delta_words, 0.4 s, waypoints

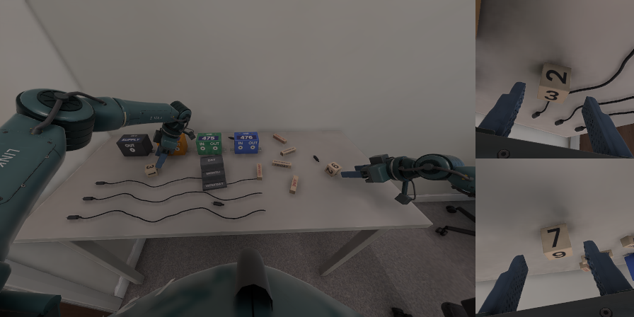R 414 412 401, -29 72 63, -91 0 -42, 63. L -308 409 465, -53 82 -21, 37 0 -93, 63. Base. Camera 476, 0 66 75, 100 0 0

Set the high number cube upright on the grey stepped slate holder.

R left 24 down 43 away 50 tipaway 0 L right 0 B500500500
